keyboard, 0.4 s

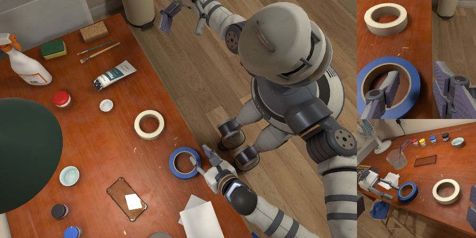R -4 583 514, -28 45 -85, -77 42 48, 120. L 65 810 192, -42 63 65, 84 -1 54, 44. Camera 887, -1 93 38, 100 1 0

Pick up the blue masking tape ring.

L> a7 f25 w6
